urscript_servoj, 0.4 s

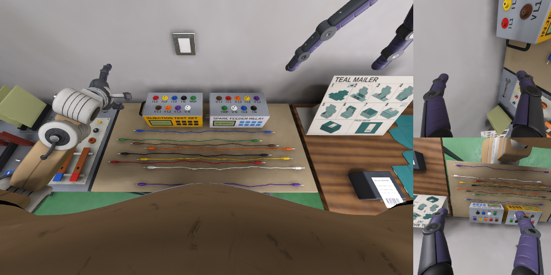R joints 159 25 -114 109 -81 58 74, 291 -218 525, 3 0 -100, -2 100 0, 126, tips 0 -74 146, 0 74 147. L joints 11 39 -23 129 7 -80 36, 482 348 288, 82 20 -54, -55 0 -84, 126, tips 0 75 146, 0 -74 147. Torso joints 672. Base. Head 0 63. Camera 77 1 671, 45 0 -89, 0 -100 0
servoj([2.7688, 0.4393, -1.9969, 1.9026, -1.4052, 1.0166, 1.2900]) # right
rq_move(0) # right
set_thumb([0.000, -0.074, 0.146]) # right
set_index([0.000, 0.074, 0.147]) # right
servoj([0.1932, 0.6762, -0.3964, 2.2490, 0.1293, -1.3919, 0.6230]) # left
rq_move(0) # left
set_thumb([0.000, 0.075, 0.146]) # left
set_index([0.000, -0.074, 0.147]) # left
set_torso([0.672])
set_base([0.000, 0.000, 0.0000])
set_head([-0.0004, 1.0988])

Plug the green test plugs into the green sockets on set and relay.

servoj([2.4908, 0.5143, -1.8845, 1.9588, -1.3085, 0.6493, 1.4025]) # right
servoj([0.1922, 0.6771, -0.3958, 2.2509, 0.1292, -1.3925, 0.6236]) # left
set_base([0.000, 0.000, -0.0001])
set_head([-0.0028, 1.0968])
